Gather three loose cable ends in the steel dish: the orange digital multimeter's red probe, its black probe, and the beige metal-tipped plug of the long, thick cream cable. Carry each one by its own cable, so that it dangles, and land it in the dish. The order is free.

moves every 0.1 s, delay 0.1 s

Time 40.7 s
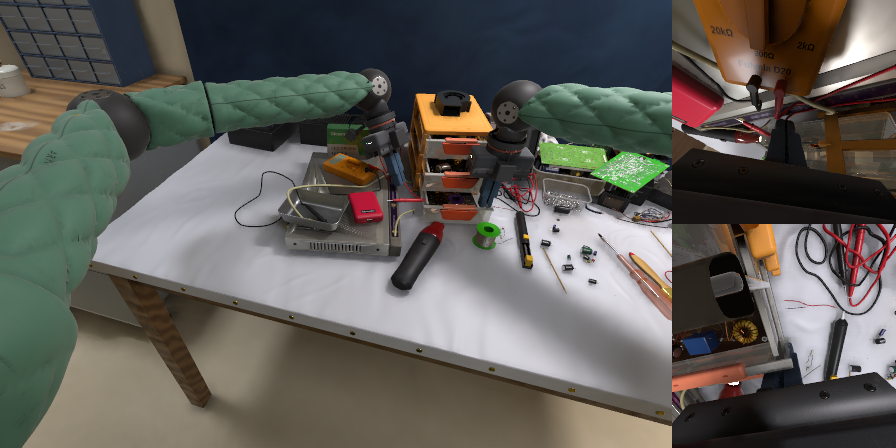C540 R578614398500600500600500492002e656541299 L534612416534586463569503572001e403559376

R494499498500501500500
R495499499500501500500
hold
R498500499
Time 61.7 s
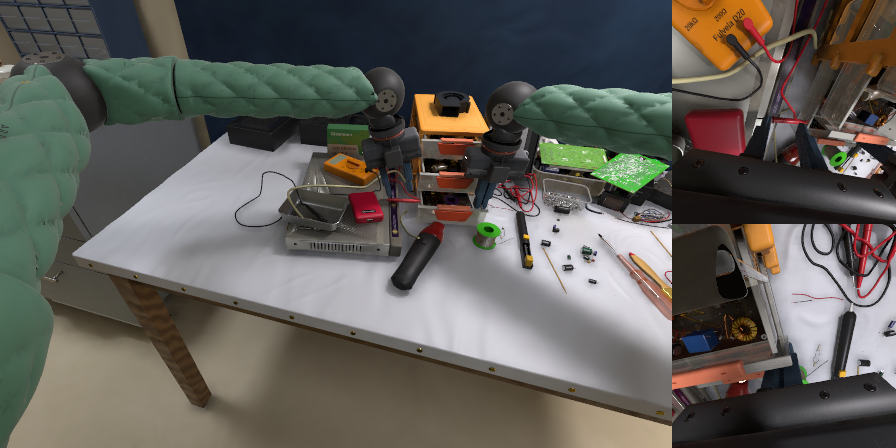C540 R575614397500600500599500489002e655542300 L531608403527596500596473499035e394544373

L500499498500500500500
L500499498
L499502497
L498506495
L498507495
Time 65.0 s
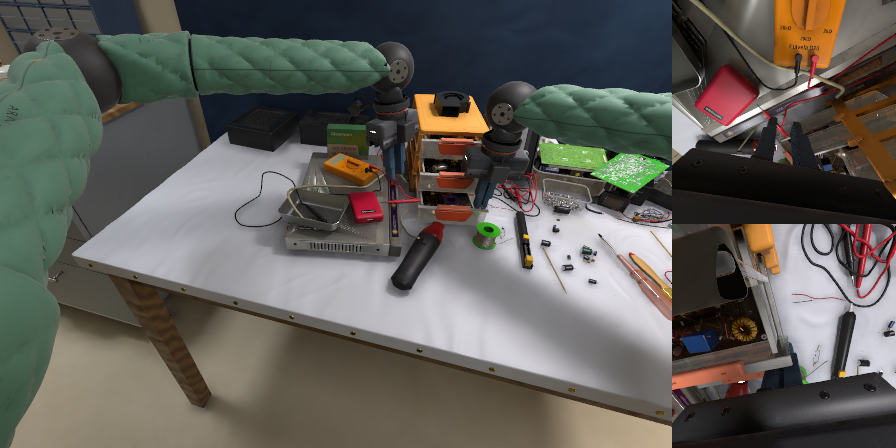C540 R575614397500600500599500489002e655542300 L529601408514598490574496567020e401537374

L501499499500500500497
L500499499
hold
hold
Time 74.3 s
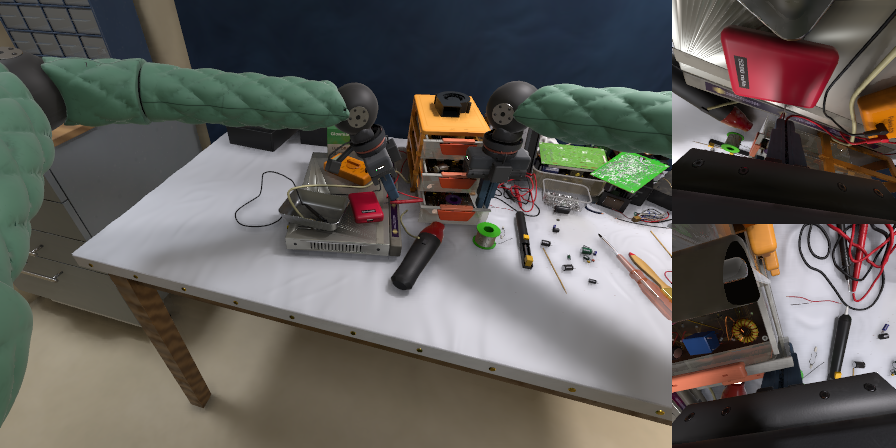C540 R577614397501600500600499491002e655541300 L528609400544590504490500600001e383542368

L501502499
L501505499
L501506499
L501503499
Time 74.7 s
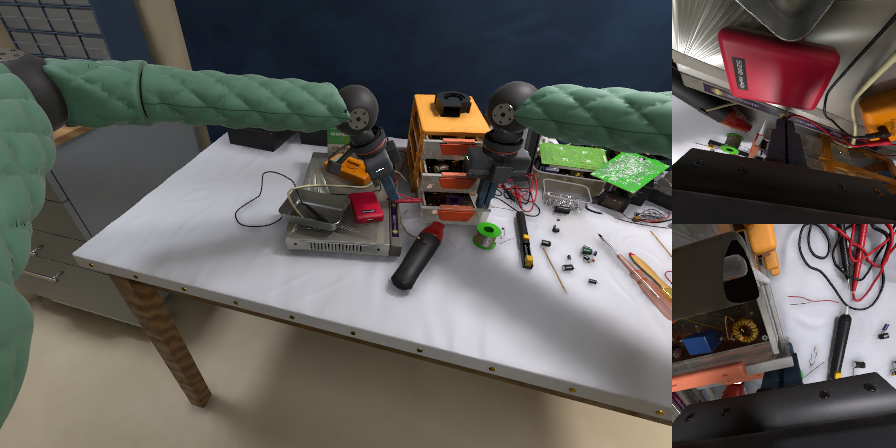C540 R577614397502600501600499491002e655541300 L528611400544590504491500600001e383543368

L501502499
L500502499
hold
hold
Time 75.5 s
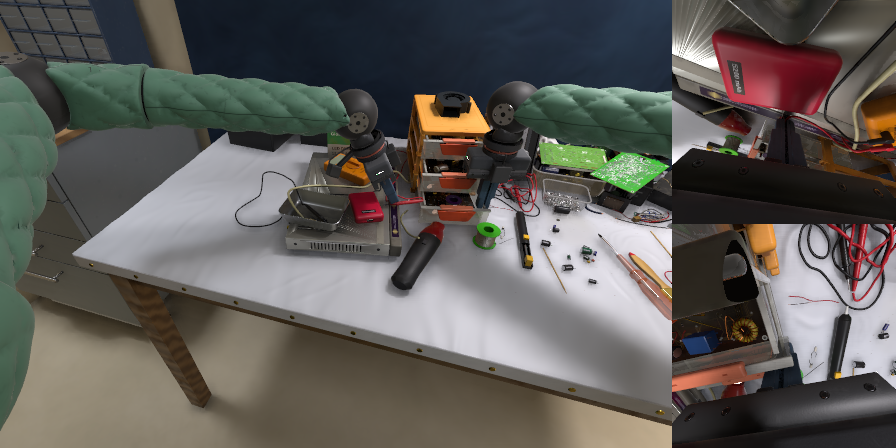C540 R577614397501600500600499491002e655541300 L529612400544590504491500600001e383543368

hold
hold
hold
hold
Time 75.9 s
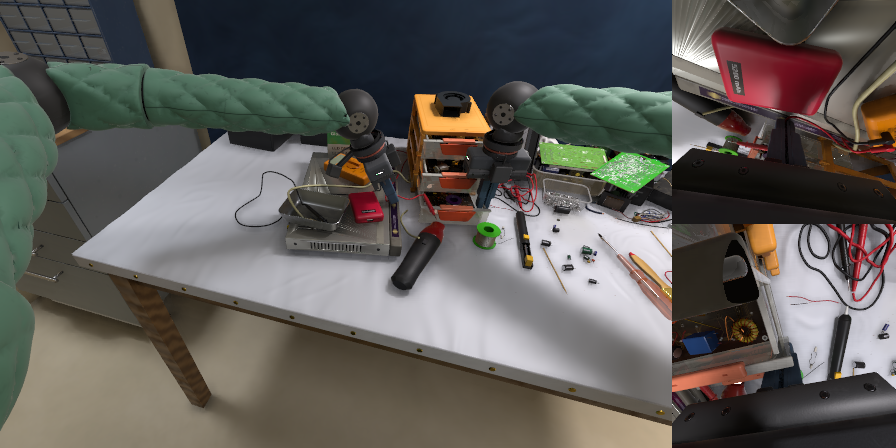C540 R577614397502600501600499491002e656541300 L528612400544590504491500600001e383543368

L502496498
L503493498
L505488498501503504500
L506485497501507508500
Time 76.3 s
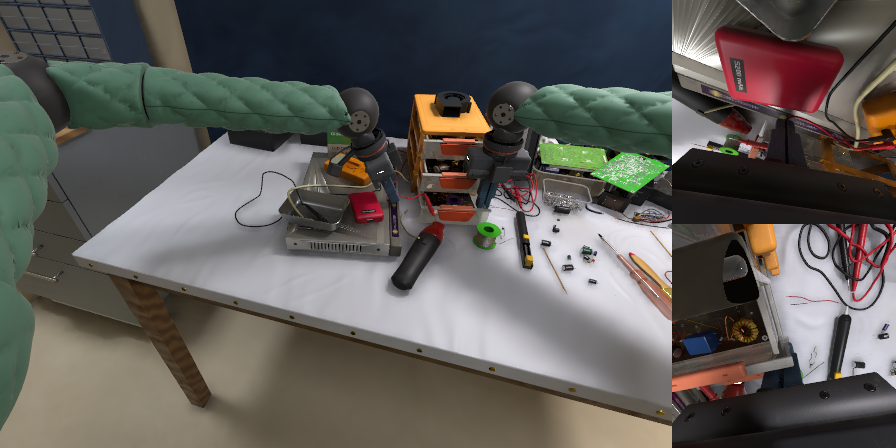C540 R577614397502600501600499491002e656541300 L529611400544590504491500600001e383543368

L507479496501510512500
L508475496501511513500e532477509
L508472496502513513500
L507469496502515512500
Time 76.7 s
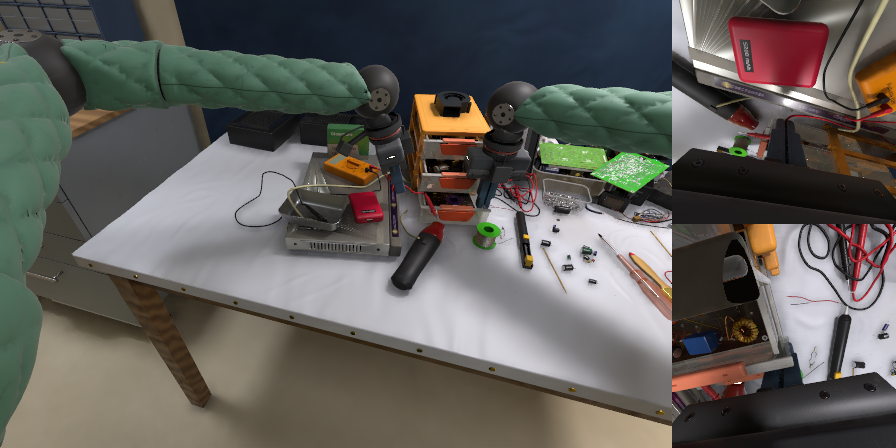C540 R577614397502600500600498491002e655541300 L531604399531595501503498600001e392536371

L505470497502517510500
L504469498502519508500
L502469498502519506500e519486502
R501500499 L502469498503519506500
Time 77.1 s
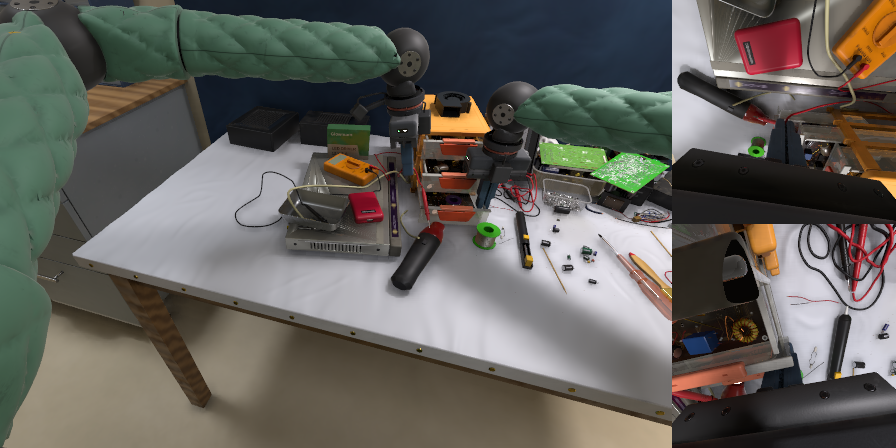C540 R576614397502600501600499491002e655541300 L534592398516599498527497596001e401527372

L500470498503519506500
L499471498502519506500
L497474499502519505500
R501500499500500499510 L495476498502519504500e508493500
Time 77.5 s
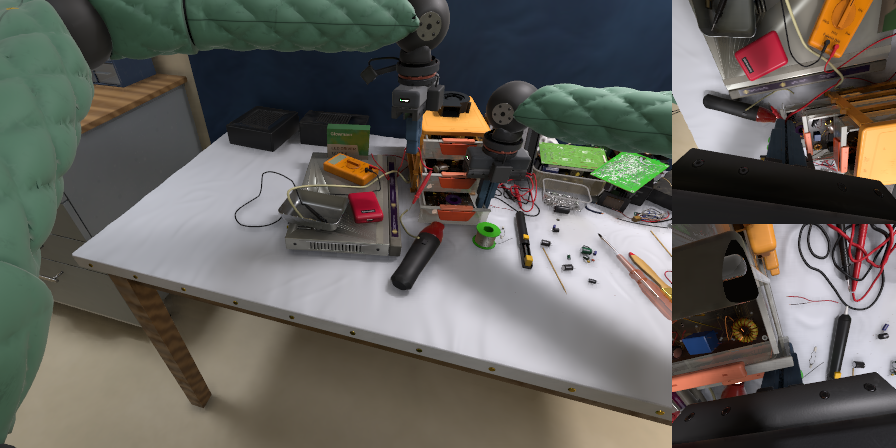C540 R576614397501600500600499491002e655541300 L534580398508600498553498585001e406521372

R501500499500500499508 L490479498502520504500e503494499
R501500499500501499518 L487482498501520503500e498498499
R500498499500501500500 L482486498501520502500e492503499
R499497499 L479489498501519501500e487505498
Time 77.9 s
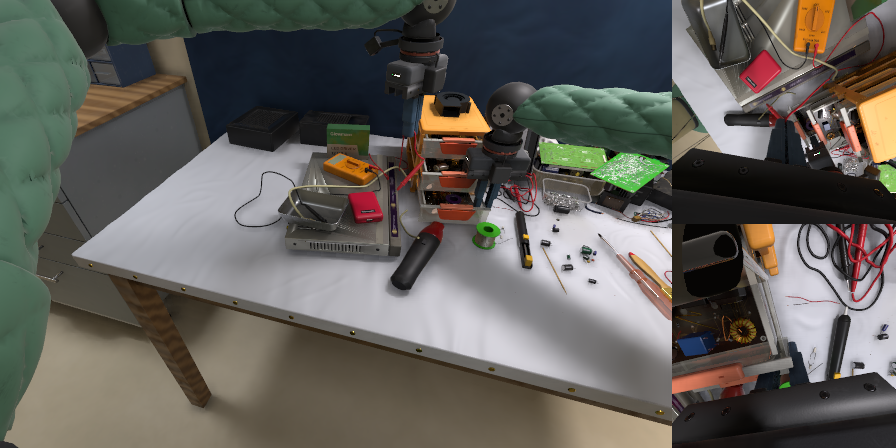C540 R577615397502600500600498491011e655541300 L530571397502600499575499566001e405517370

L475493497500520500500e483507497
R499497499 L474495497500520500500
R499494499 L472497497500520500500
R500491499 L470498498500520500500
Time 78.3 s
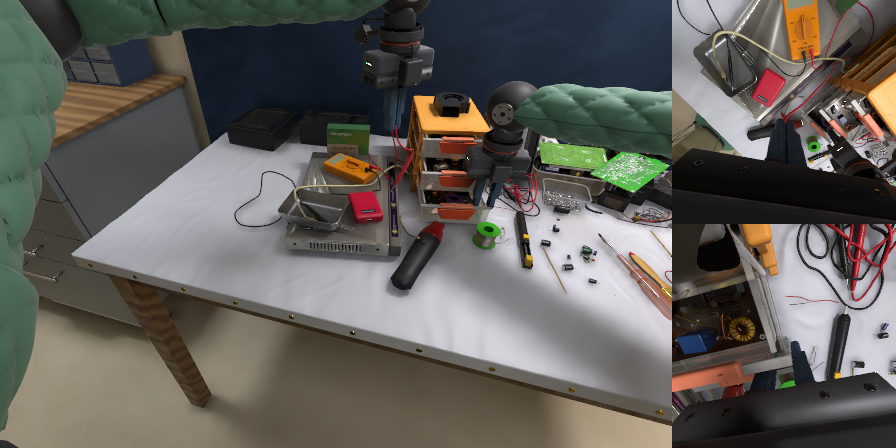C540 R577614397502600500600498490020e655540300 L521568397501600499591499542001e397518368

R500486498 L470499498500519500500
R499480498 L470499497500520500500e478510494
R498472496 L470499497500520501500
R497467495 L470499497500519501500
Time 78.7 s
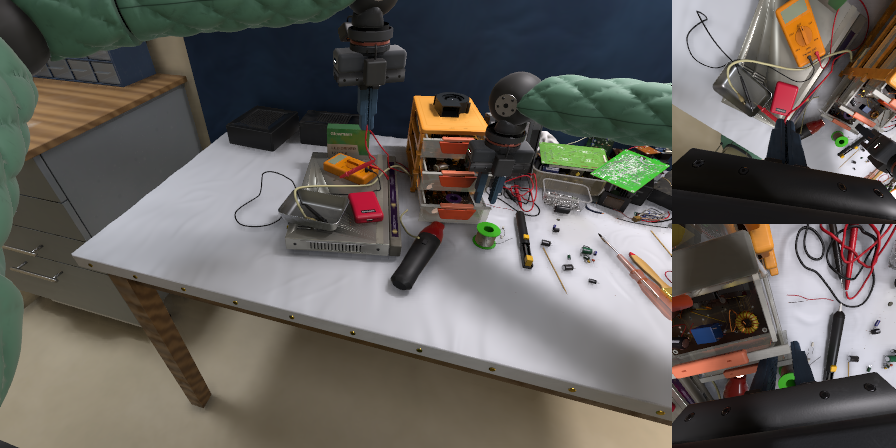C540 R576609397502600500600498490020e655538299 L509568396501600499599499515001e386522365

R497465494e496486501 L472499497500519500500
R495465494 L473499497500520500500
R495468494 L476498498500518501500
R495474494 L481499498501516501500e488506495
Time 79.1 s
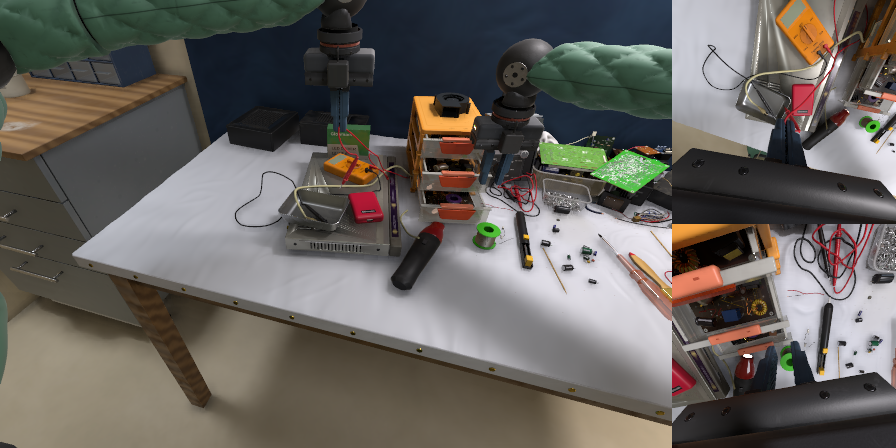C540 R575596395502600500600498490020e655532298 L497569395501600499599499486001e375525361

R496481495 L487499498501510500500
R497488496 L491498498
R499494497
hold
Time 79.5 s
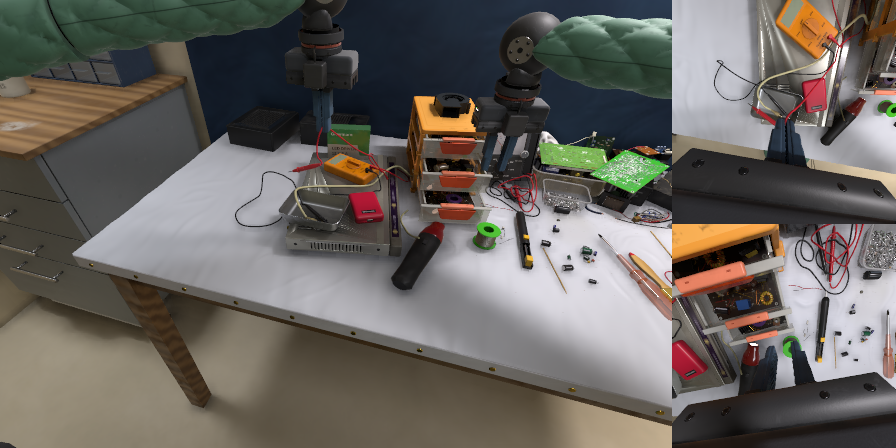C540 R573588393502600500600498490020e655528298 L490569395500600500596500472001e370527358

hold
R501498499
hold
hold
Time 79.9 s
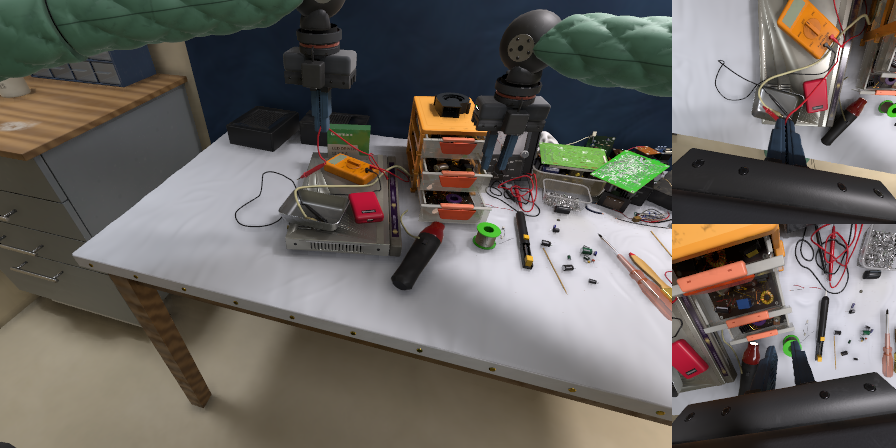C540 R573587393502600500600498490020e655528297 L490569395500600500596500472001e370527358

hold
hold
hold
hold
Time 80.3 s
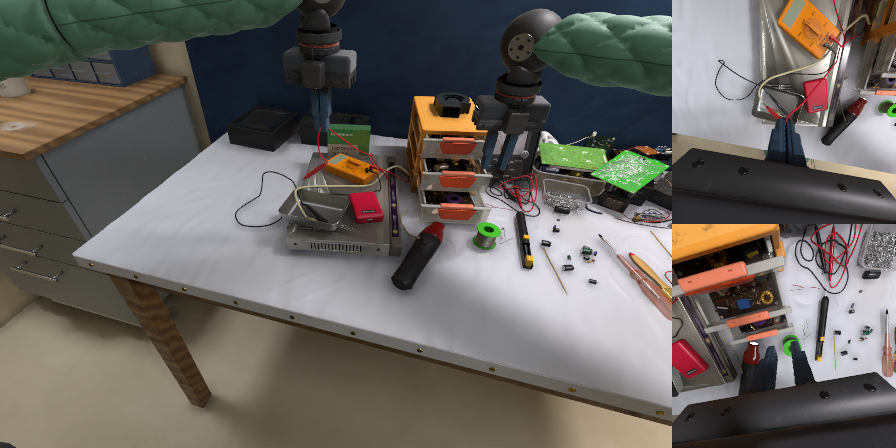C540 R573587393502600500600498490020e655528297 L490569395500600500596500472001e370527358

hold
R501498498 L501500499500495500500
L500502501500489500500
L499504502500485500500
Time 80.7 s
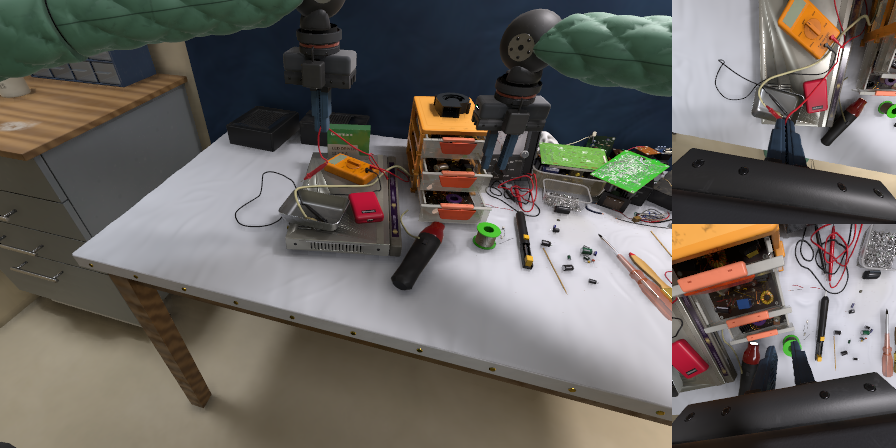C540 R573587393502600500600498490020e655528297 L490569395500600500597500474001e370527358

L499506503500482500500
L499507503500480500500e505501503
L499508503500480500500e505501503
L499511502500482500500e504503503
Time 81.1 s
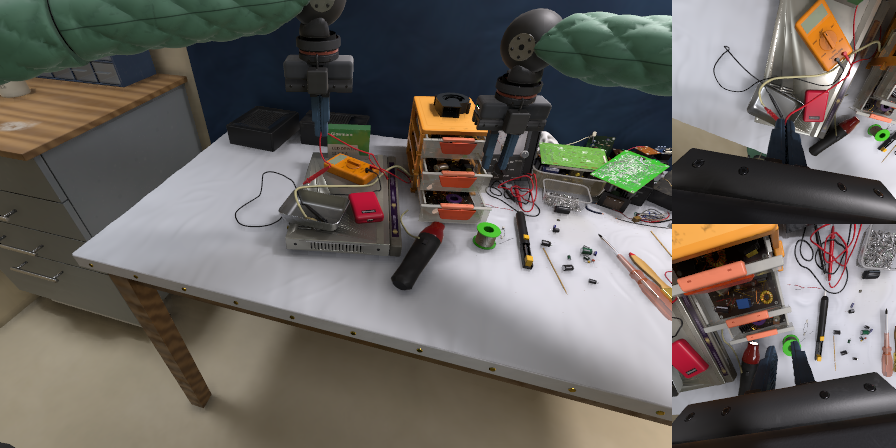C540 R573587393502600500600498490020e655528297 L490572397500600500600500499001e370527358

L499517502500485500500
L500524501500491500500
L501529499
L502530498
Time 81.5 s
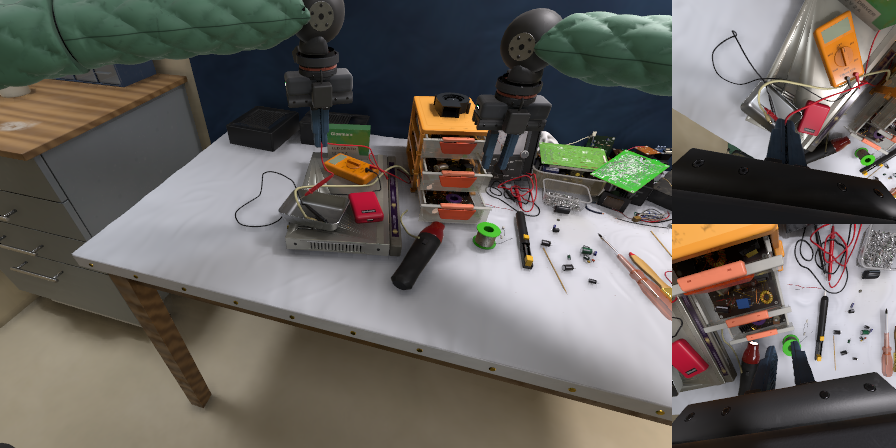C540 R573587393502600500600498490020e655528297 L489579398500600500598500520001e369529358

L502529498e506512506
L503527497
L504525497
L504526498
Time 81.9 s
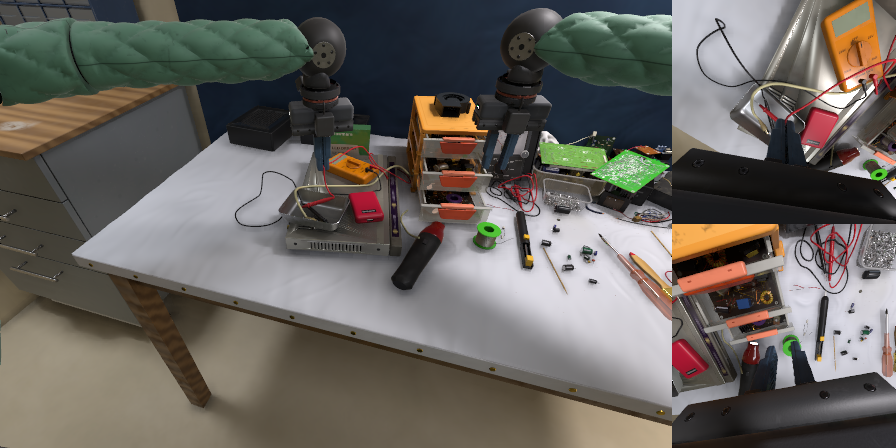C540 R573587393502600500600498490020e655528297 L490592398500600499598500520001e369534359

L503523498500500500531
L502514498
hold
hold
